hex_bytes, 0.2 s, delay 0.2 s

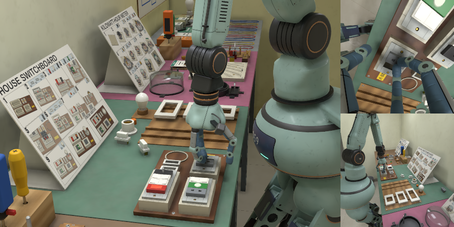R 71 547 1005, -1 100 -1, -98 -1 22, 36, tips 0 -60 146, 8 5 145, -8 3 145. Base. Camera 611, -1 39 92, 100 3 0

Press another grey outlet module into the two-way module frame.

8087F87B7800800800BAD8008008007D17EE7F181D8147FE800800800
